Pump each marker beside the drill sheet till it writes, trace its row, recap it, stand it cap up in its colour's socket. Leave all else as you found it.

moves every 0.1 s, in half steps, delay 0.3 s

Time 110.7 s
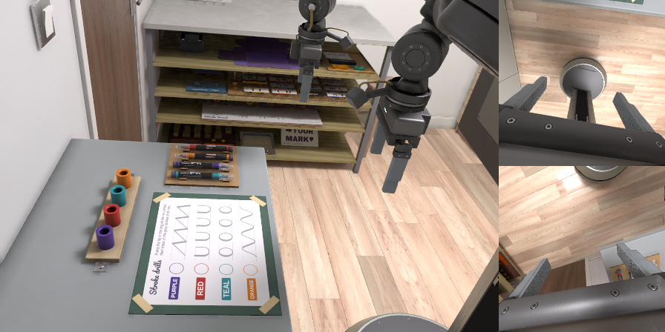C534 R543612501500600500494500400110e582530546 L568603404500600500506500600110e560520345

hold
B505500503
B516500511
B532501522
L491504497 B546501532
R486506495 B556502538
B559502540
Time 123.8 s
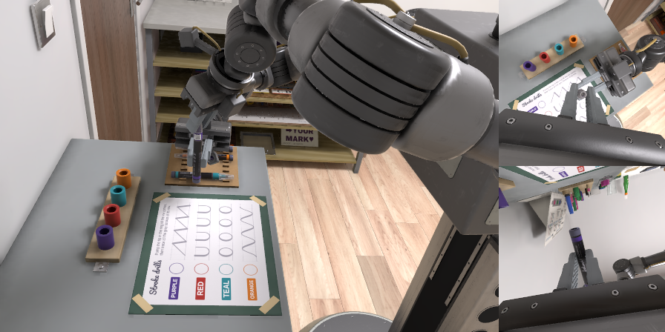C534 R485612412497498400600501497014e527609532 L484594415463587533566500575015e527533334

R501500496502500513500 L510474490
R500500489501500528500 L515492481
R498500479502500554500e485488489 L526500464e516492460
R496502469501500578500e480486481 L535502448
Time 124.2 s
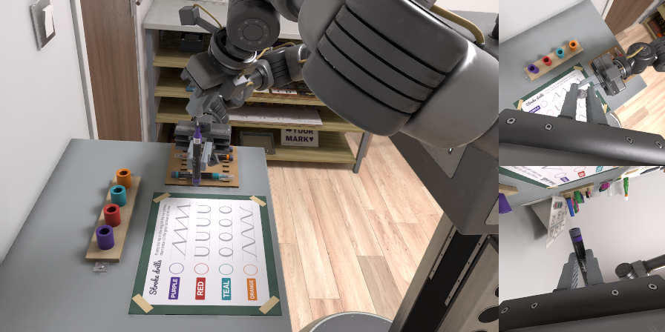C534 R485614412497500400600501497014e527610532 L484585415462586533566500575015e530528334

R496502463503500596500 L545500435
R496502461503502605500 L549500433
R493500461504502610500 L550500432e540486431
R494502459504500610500 L549502433e547480432
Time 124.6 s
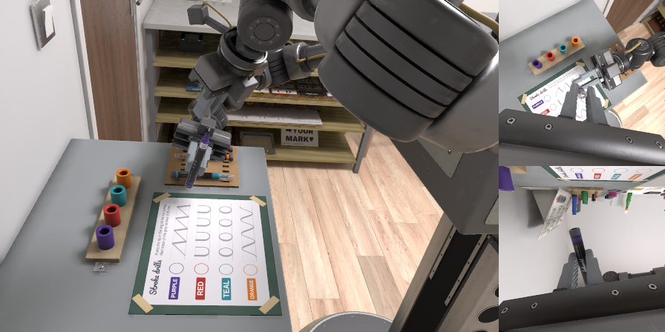C534 R484614409497500400594534497014e524608530 L488584408462586533566500575015e533526327

R493504461504500610500 L549500433e547488432
R496506461504500610500 L549500433e545500435
R494510459504500610500 L547500435
R494512459504500610500 L542500441
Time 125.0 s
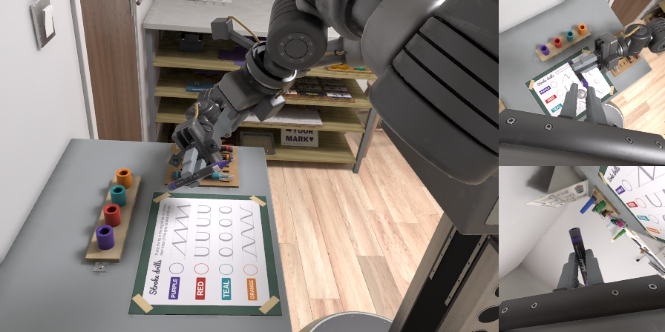C534 R483615401497500400548588499014e520605524 L498584395462586533566500575015e540525313

R494516462504500610500e477486460 L531500455
R494516462502500612500e479484458 L520500470
R494518462502500609500e480486457 L511500485
R494518462502500609500 L504500496
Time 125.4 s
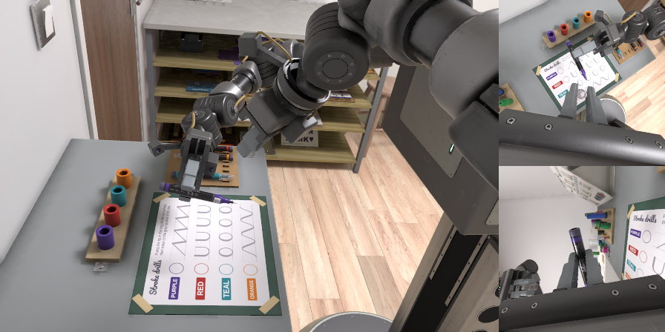C534 R482617392497500400474597501014e515603517 L507584382462586533566500575015e549525300

R493518463503500605500
R495514468503500593500
R496510475502500571500
R499508483500500547500
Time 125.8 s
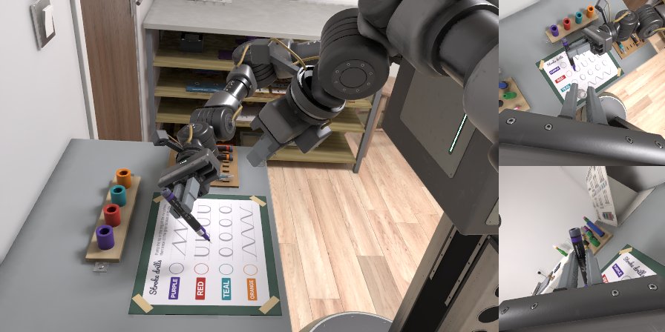C534 R481620385497500400415552503014e511600509 L510584378462586533566500575015e552526296

R500504492501500523500
R500502497500500508500
hold
hold
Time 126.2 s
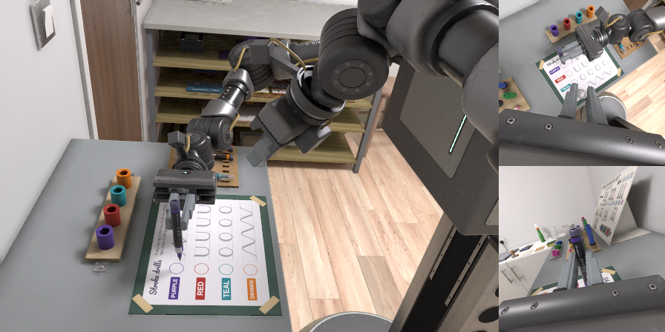C534 R480623379497500400400504503014e509598502 L510584378462587533566500575015e552526296

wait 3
R500498503
hold
R500500503
hold
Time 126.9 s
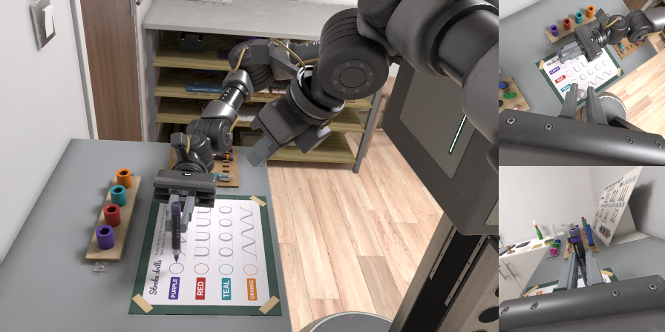C534 R480623379497500400400500503014e509598502 L510584378462587533566500575015e552526296

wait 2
R500518500
R501534499
R501532499
R501514499
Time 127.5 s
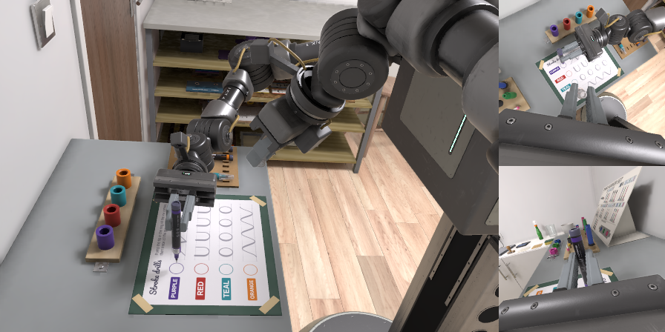C534 R480623379497500400400500503014e509598502 L510584378462587533566500575015e552526296

R500496500
R500482500
R499476501
R499476501
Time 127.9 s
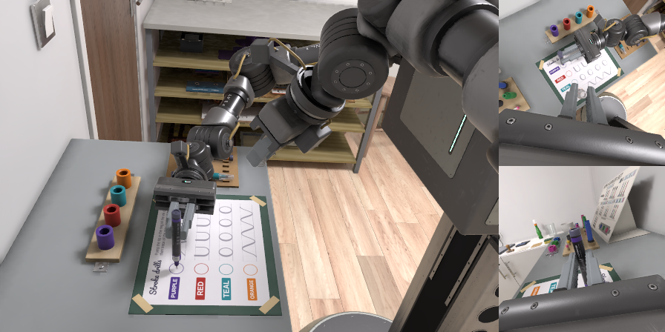C534 R480627379497499400400500503014e510602501 L510584378462587533566500575015e552526296

R500484500
hold
hold
hold
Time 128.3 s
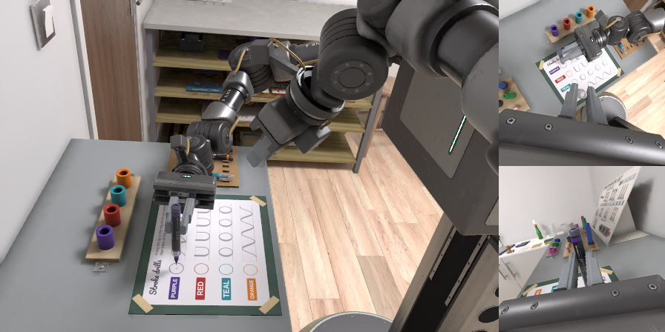C534 R479624379497500400400500503014e509599502 L510585378462587533566500575015e552526296

R500518500
R503534500
R503534500
hold
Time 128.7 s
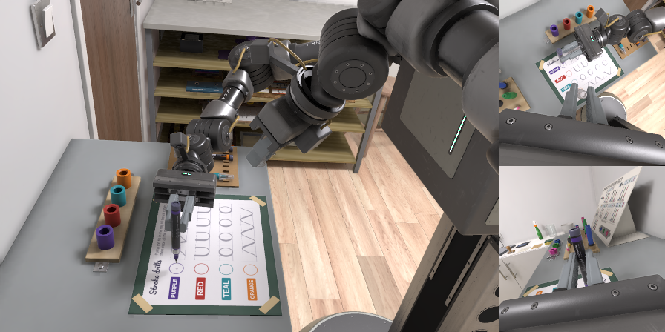C534 R479623379497500400400500503014e509599502 L510584378462587533566500575015e552526296

R499496501
R499482501
R499476501e492476506
R500476500
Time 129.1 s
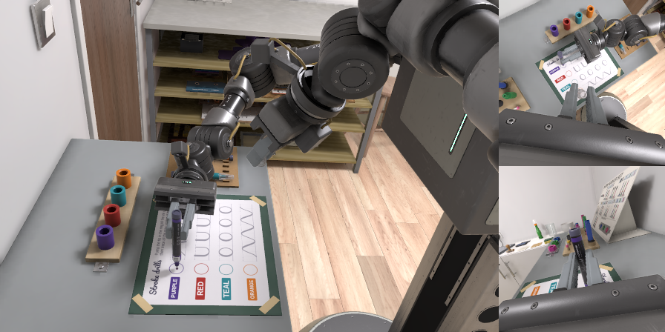C534 R480627379497499400400500503014e510602501 L510584378462586533566500575015e552526296

R501484499
hold
R500498500
hold
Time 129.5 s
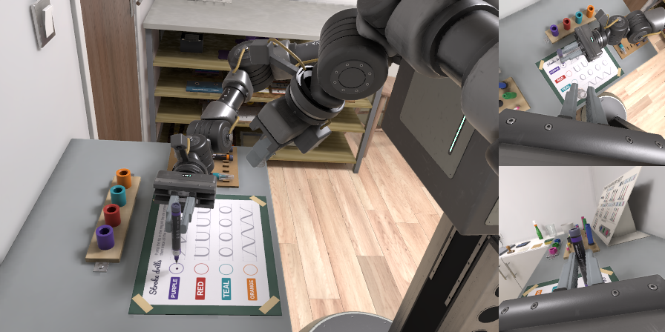C534 R480624379497500400400500503014e509598502 L510585378463587533566500575015e552526296

hold
R500518500
R500534500
R500534500
R500516500
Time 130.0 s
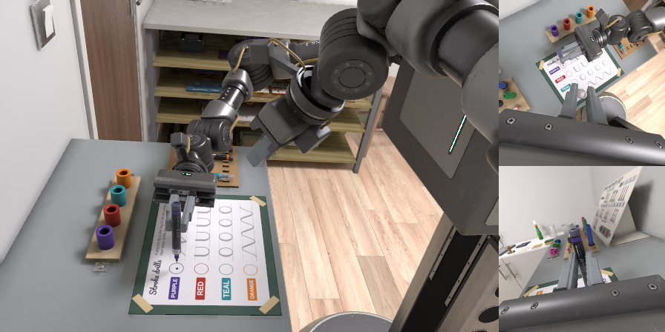C534 R480623379497500400400500503014e509598502 L510584378462587533566500575015e552526296

R499496501
R500482500
R499478501
hold
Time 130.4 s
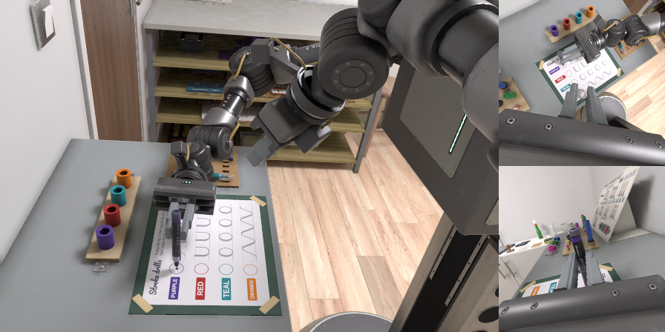C534 R480627379497499400400500503014e510601500 L510584378462587533566500575015e552526296

R501506501
R503522500
R501524499
R500514500
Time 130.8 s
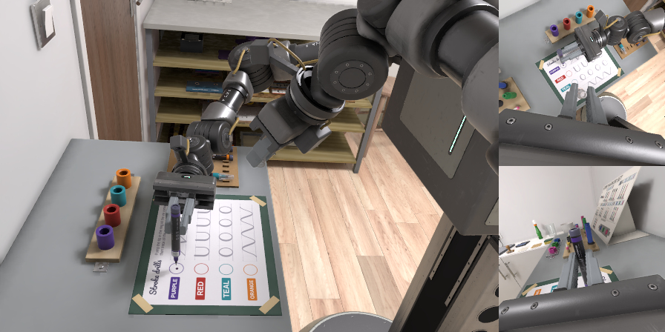C534 R479625379497500400400500503014e509599501 L510584378462587533566500575015e552526296

R500496500
R500482506
R508482529
R516490553
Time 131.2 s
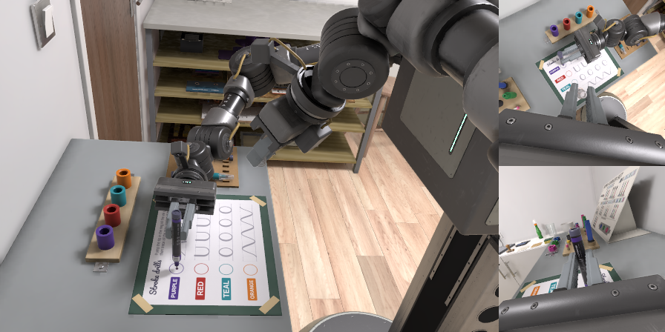C534 R480627379497499400400500503014e510601500 L510584378462587533566500575015e552526296

R516498548
hold
hold
hold
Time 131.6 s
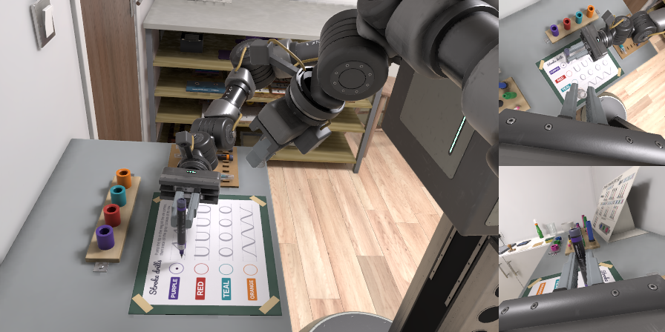C534 R481625384497500400400500503014e510599507 L510585378463586533566500575015e552526296

hold
hold
hold
R500500503
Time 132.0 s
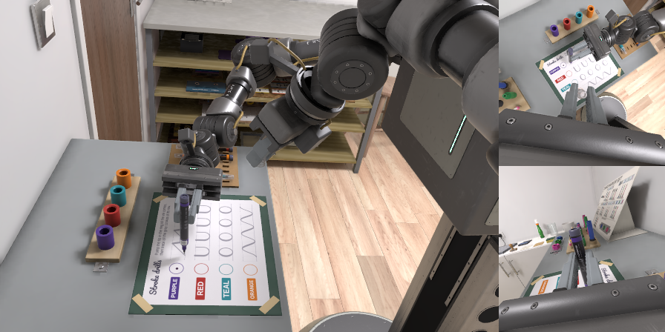C534 R482625387497500400400500503014e511599509 L510584378462587533566500575015e552526296

hold
hold
hold
hold
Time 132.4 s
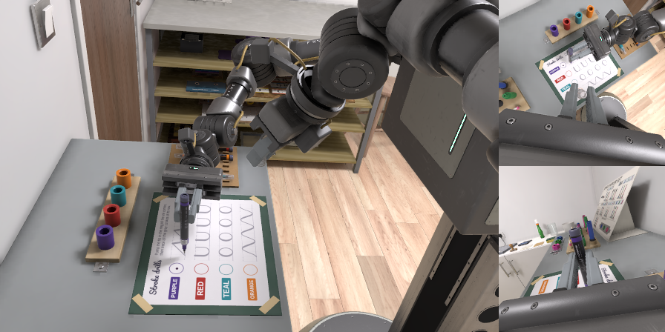C534 R482625387497500400400500503014e511599509 L510584378462587533566500575015e552526296

R502508504
R500516506
R492516512
R482506519
R477502525
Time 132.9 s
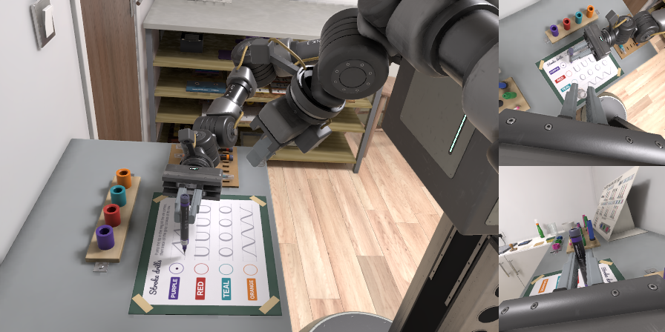C534 R482626387497500400400500503014e511599509 L510584378462587533566500575015e552526296

R477500525
R474500525
R477500525
R495502520
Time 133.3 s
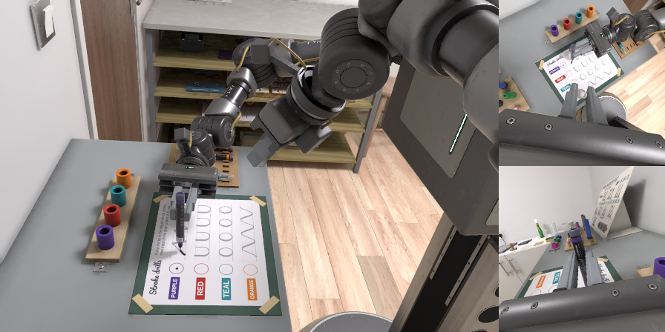C534 R479627391497499400400500503014e512600511 L510584378462586533566500575015e552526296

R517502514
R533502509
R534500510
R513502515
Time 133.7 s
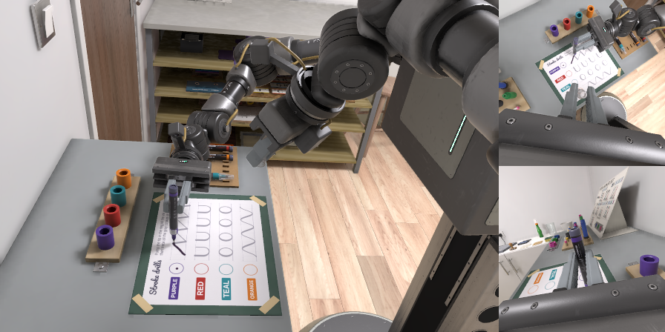C534 R476627395497500400400500503014e512599513 L510584378462587533566500575015e552526296

R492502520
R478502523e499492504
R474500525
R474500525
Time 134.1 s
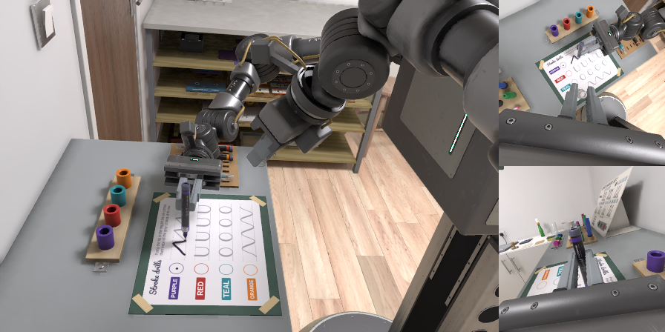C534 R481627397497500400400500503014e513599517 L510584378462586533566500575015e552526296

R477502525
R496502519
R519502512
R534502507
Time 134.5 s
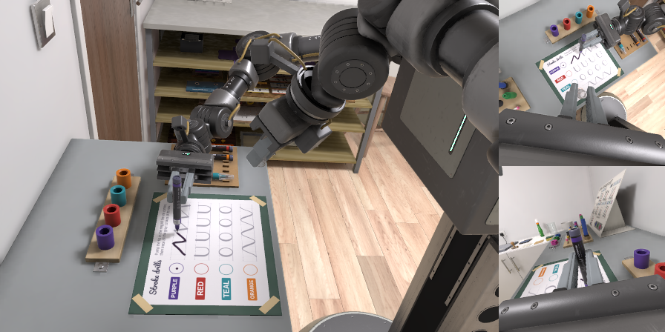C534 R476627402497500400400500503014e514597518 L510584378462586533566500575015e552526296

R534500510
R513500515
R491502522
R477502525
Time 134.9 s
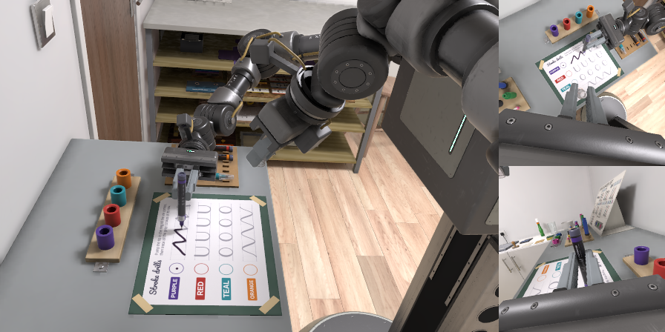C534 R479627405497500400400500503014e515597522 L510584378462587533566500575015e552526296

R475502523
R475500523
R478500523
R496500519
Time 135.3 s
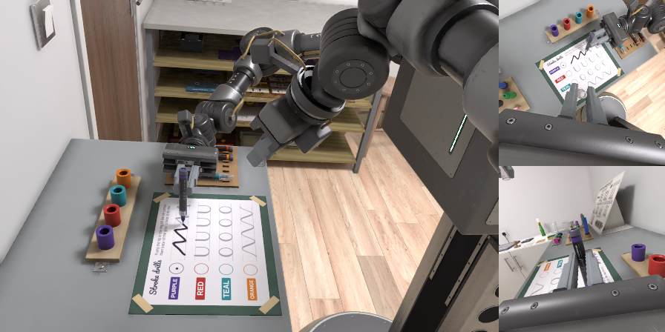C534 R478627409497500400400500503014e516597524 L510584378462587533566500575015e552526296

R519502512
R533502509
R533502509
R513500515
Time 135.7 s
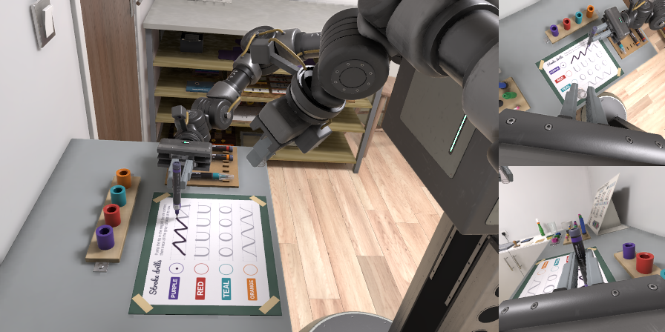C534 R475627413497500400400500503014e516596526 L510584378462587533566500575015e552526296

R491502522
R477502525
R475502523
R474500525
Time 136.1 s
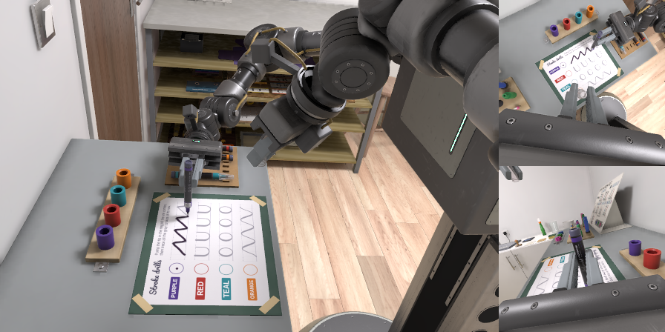C534 R480627416497500400400500503014e519596530 L510584378462586533566500575015e552526296

R478500523
R496500519
R517502514
R531502510
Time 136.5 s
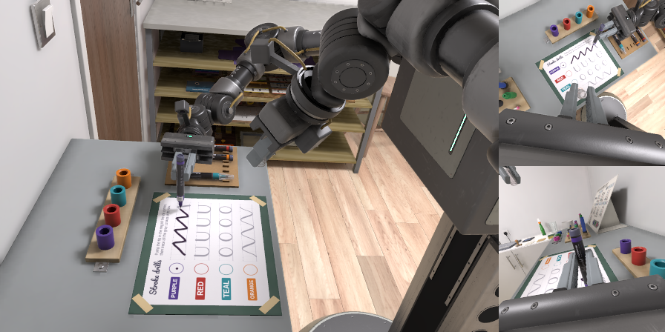C534 R475627420497500400400500503014e519595531 L510584378462587533566500575015e552526296

R533500509e508490518
R521490506
R509482503
R501484499
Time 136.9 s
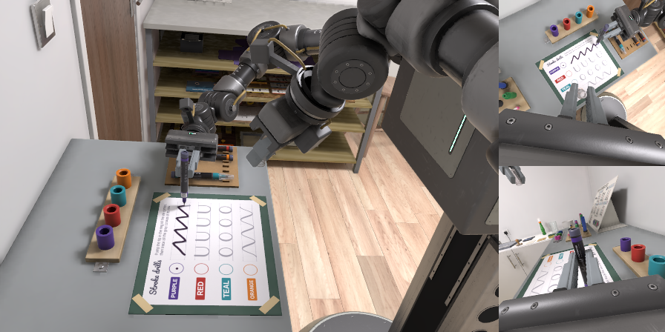C534 R478627423497500400400500503014e521595534 L510584378462587533566500575015e552526296

hold
hold
hold
hold
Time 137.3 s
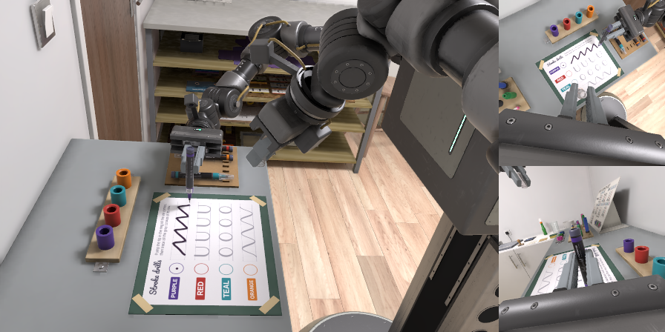C534 R480624424497500400400500503014e521592536 L510584378462587533566500575015e552526296

hold
hold
R500502497
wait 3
R501496499500500489500
R503494497499500472500
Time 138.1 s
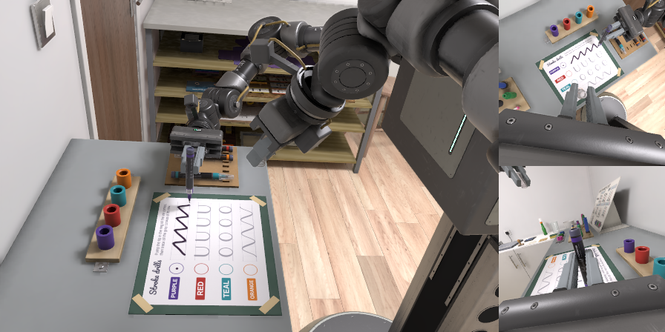C534 R480625423497500400400500503014e521592536 L510584378462587533566500575015e552526296

R503488494498500443500
R504484490497500421500
R505482489497500404500
R505482489498500397500 L499500501
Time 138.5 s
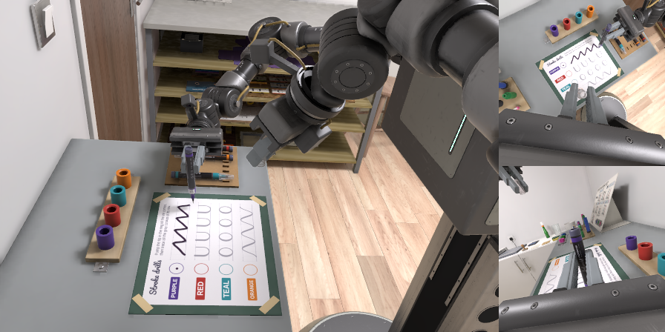C534 R480624423497500400400508503014e521593536 L510584378462587533566500575015e552526296

R505480489498500391500e503502503 L495500509
R505480486498500391500 L487500520
R505480486496500390500 L474502536
R507482487496500390500 L462502552
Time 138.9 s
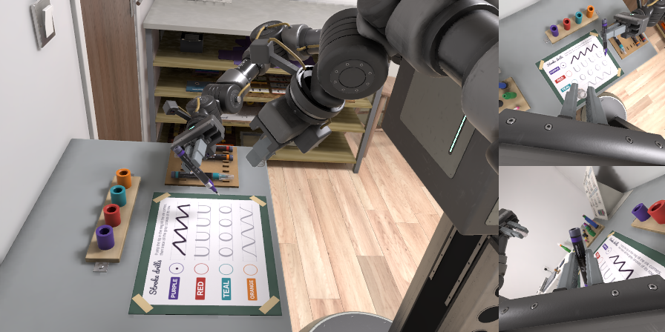C534 R481621421497500400423564502014e522595537 L510584378462587533566500575015e552526296

R505486489498500388500 L455502562
R505490489498500391500 L454502567
R507492487496500390500e501514493 L453502568e460494569
R507494487496500390500 L453502565e464492571
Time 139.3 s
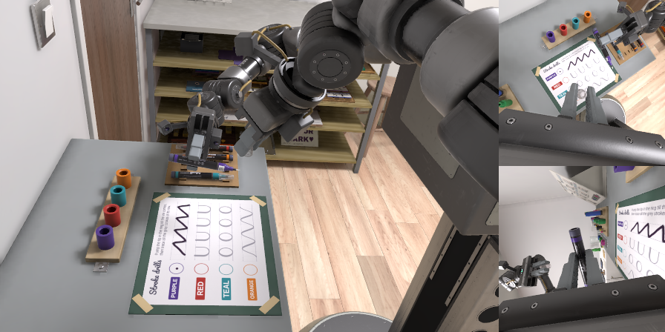C534 R482617418497500400489599500014e523597537 L505585384463587533566500575015e546525303

R505494486496500390500 L451502567
R505496486498500391500 L454502567
R505496486498500397500 L455502565
R505496489498500405500 L458502559
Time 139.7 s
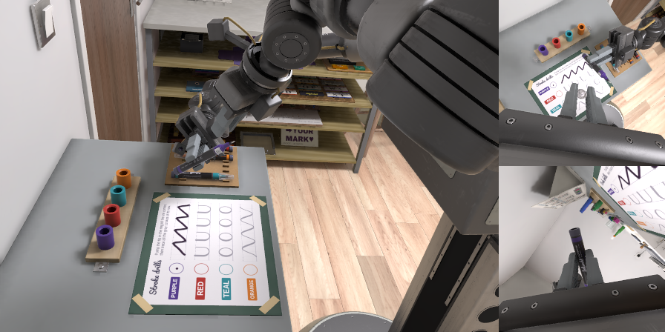C534 R483615415497500400567574498014e524600536 L494585399463587533566500575015e538524316

R505496491498500429500 L469502545
R504498496498500455500 L480500530
R503498497499500477500 L491498513
L497498503
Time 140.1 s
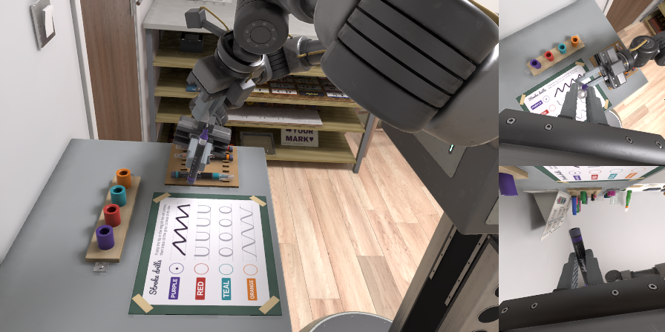C534 R484615413497500400599515497014e525604534 L486586412463587533566500575015e532525330

hold
hold
L500500500
L500506500
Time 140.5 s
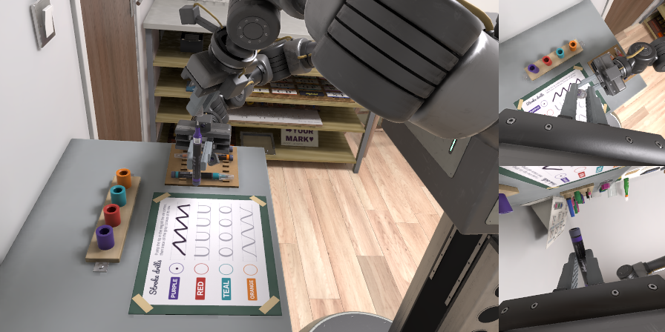C534 R484614412497500400600500497014e525605534 L484586415462587533566500575015e531525334

L499520501
L499532501
L500538500
L499536499
L501532499e494514500
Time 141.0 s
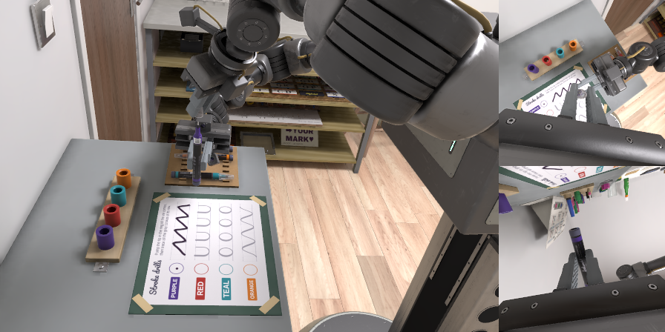C534 R485614412497500400600500497014e525605534 L484587415462586533566500575015e530526334

R501498499 L500524500
R501494499499500499500 L501518501
R501492499497500500500 L500516500
R500486497e496492499 L500518500
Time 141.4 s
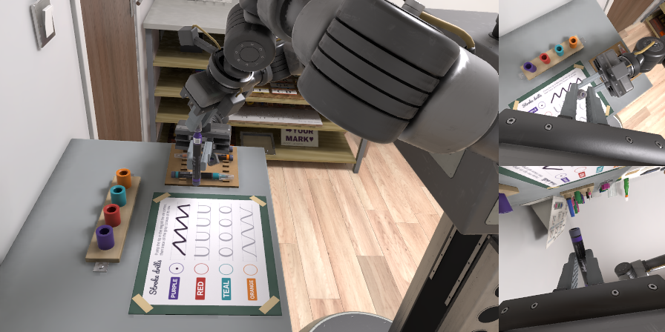C534 R484614412497500400600500497014e525605534 L483595415463587533566500575015e528531334

R498480496496500502500 L501522499
R501474496 L501526499
R501472496493498502500 L503528500
hold
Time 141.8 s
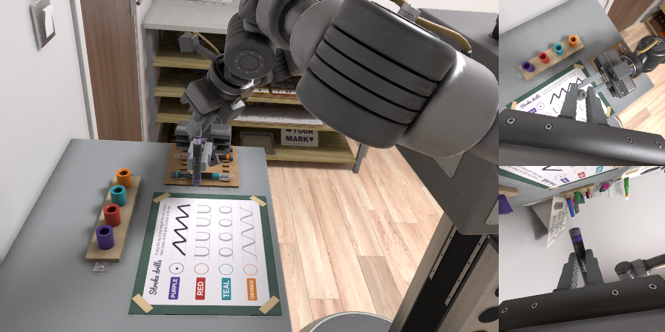C534 R485615412497500400600500497014e525605534 L483596415462586534566500575015e528532334

hold
R498480496494500503500 L501518499
R500488497497500503500 L501508499
R499494499 L501496499
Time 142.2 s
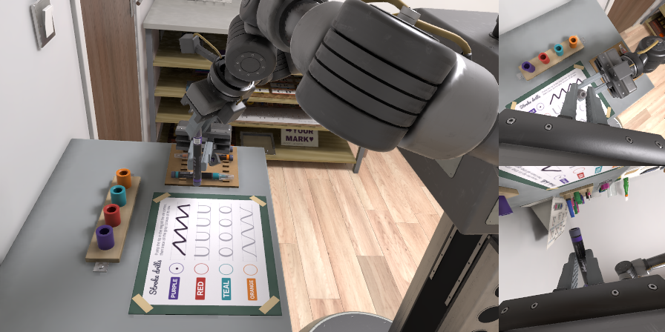C534 R485614412497500400600499497014e525605534 L483597415461586534566500575015e528532333

R500502500500500500500 L500490500
L500492500
hold
hold
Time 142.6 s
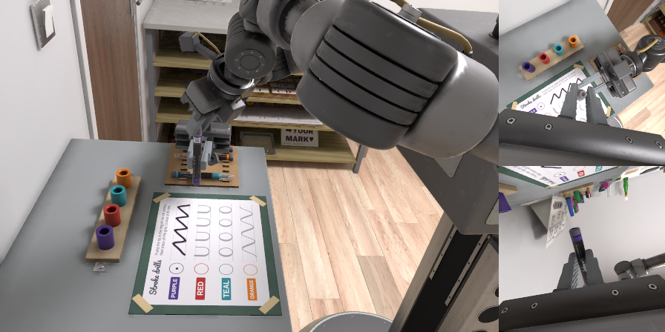C534 R485613412497499400600500497014e525605534 L483596415462586534567500575014e528531333

hold
R500500500500500500500
hold
hold
hold
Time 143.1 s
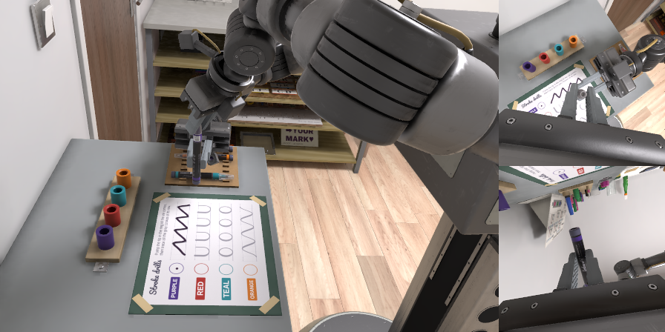C534 R484613412498499400600500498014e525605533 L483595415462586533567500575014e528531334

R500500500500500500500
hold
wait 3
R500500500500500500516 L500506500
L500512500
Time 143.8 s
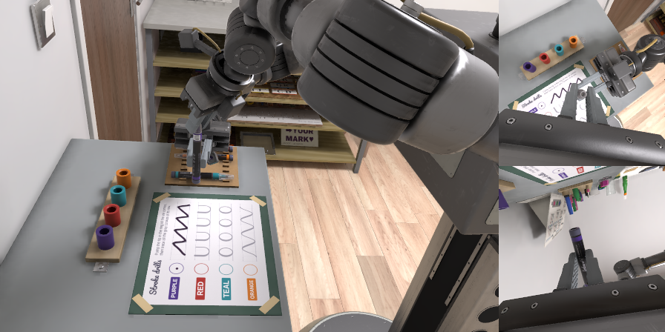C534 R484612412498499400600500498014e525605533 L483595415462586533566500575014e528531334

R500506508
R501512520503500500500
R504512539509496505500
R507506554513490512500 L500500500
R511506565522478523500 L493502493
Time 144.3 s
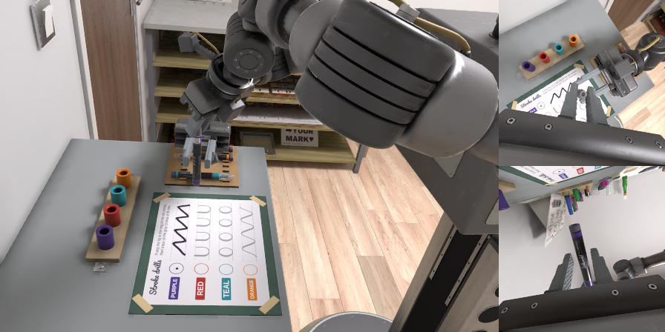C534 R484613413498499400600500498030e525605534 L483596415462587533566500575014e528532334

R515510569531468532500 L481506482
R512510572537460540500 L459510465
R514512573541456541500 L443512450
R512512575542454542500 L432514441
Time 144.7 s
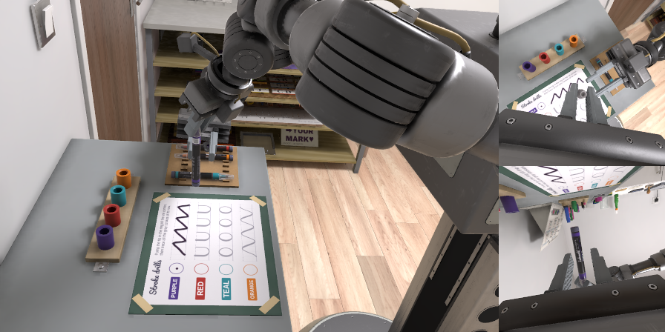C534 R486615424507510401599511508030e526598540 L482597414462587533566500575014e528532334

R512512577544454544500 L427516437
R511514576544454544500e477380475 L426518439e499516483
R510518578544454544500e479384472 L426516442
R507524575544454544500e483398465 L428516451
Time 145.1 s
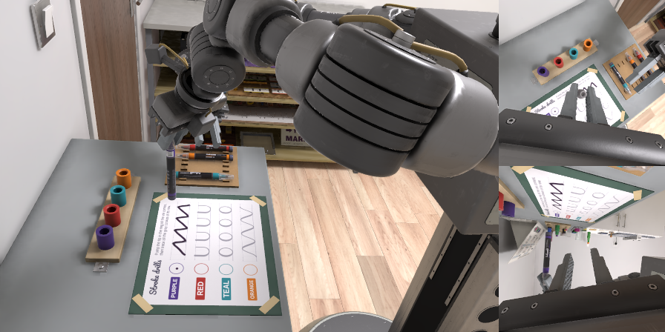C534 R489618438527541413586531541030e522578542 L471599404463587533566500575014e528536329

R505532573544454544500e487410461 L431516463
R502536571544454544500 L436516478
R501538572545454545500 L443514491
R500538571544454544500 L459510497
